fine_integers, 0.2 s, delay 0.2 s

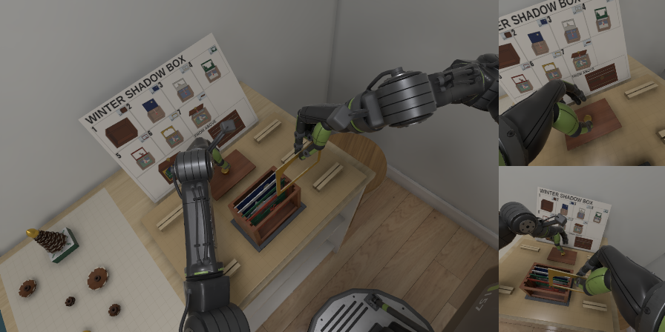R 454 -83 241, 10 42 -90, 98 -18 3, 0, tips 15 39 124, 17 51 125, 7 45 62, -10 43 56, -22 42 51. L 660 10 102, -2 -38 -92, -100 1 2, 43, tips 15 -18 125, 24 -76 126, 7 -76 126, -10 -40 66, -22 -39 60. Base. Camera 229 161 728, 48 -26 -84, -66 -74 -15
45450,-8344,24072,-21656,-18247,-5127,0,1541,3858,12378,1683,5052,12533,668,4478,6234,-1018,4349,5596,-2203,4209,5100,66019,957,10209,19901,-20085,3755,4306,1502,-1773,12482,2381,-7565,12581,673,-7592,12571,-963,-4022,6586,-2163,-3925,5960,0,0,0

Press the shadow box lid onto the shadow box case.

45469,-1283,23746,-21724,-18174,-5371,0,1772,4961,12043,1859,3971,12069,666,4481,6227,-1030,4375,5588,-2138,4164,5091,65964,1074,7370,20036,-20072,3758,4311,1512,-1778,12483,2380,-7580,12583,671,-7606,12576,-964,-4029,6583,-2148,-3934,5962,0,-1,0
